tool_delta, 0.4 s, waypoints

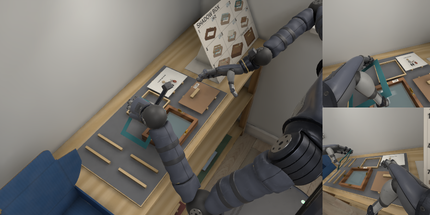R 178 870 827, -47 57 -67, -82 0 58, 96, tips 15 -36 106, 21 130 107, 4 130 108, -13 131 105, -31 125 83. L -76 836 706, 27 84 46, 83 4 -55, 96, tips 15 17 120, 21 -113 121, 4 -111 124, -12 -113 119, -28 -104 103. Camera 1789, -3 76 65, 100 4 0

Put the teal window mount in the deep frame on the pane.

R501500499500501499500t500500500i500500500m500499500r500500500l500500499 L550557507501529502500t499495501i500505502m500502500r500503501
